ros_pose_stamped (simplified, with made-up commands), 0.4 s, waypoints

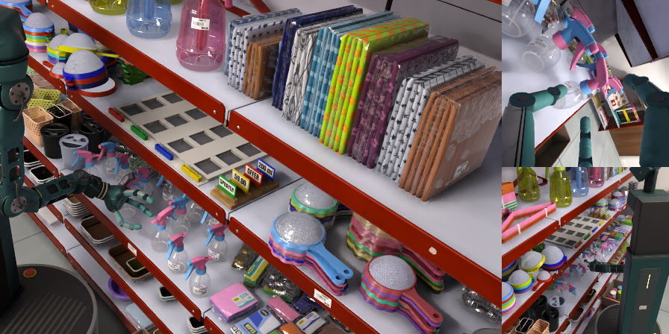R 373 221 108, 96 -17 -24, -3 -87 49, 87, tips 0 -41 152, 63 37 152, -35 20 152. Base. Camera 940 -1126 1315, -14 82 -56, 96 25 12
pose: {position: {x: 0.3732, y: 0.2213, z: 0.1078}, orientation: {x: 0.776, y: 0.137, z: 0.579, w: 0.211}}
gripper: {position: 0.0866}
thumb: {thumb_x: 0.0000, thumb_y: -0.0408, thumb_z: 0.1520}
index: {index_x: 0.0634, index_y: 0.0366, index_z: 0.1523}
middle: {middle_x: -0.0354, middle_y: 0.0204, middle_z: 0.1522}
base: {forward: 0.0000, left: 0.0000, turn_left: 0.000}

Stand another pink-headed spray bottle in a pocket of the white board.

pose: {position: {x: 0.4215, y: 0.2131, z: 0.1079}, orientation: {x: 0.776, y: 0.132, z: 0.578, w: 0.215}}
gripper: {position: 0.0868}
thumb: {thumb_x: 0.0000, thumb_y: -0.0410, thumb_z: 0.1520}
index: {index_x: 0.0640, index_y: 0.0364, index_z: 0.1524}
middle: {middle_x: -0.0354, middle_y: 0.0205, middle_z: 0.1522}
base: {forward: 0.0003, left: 0.0000, turn_left: 0.000}
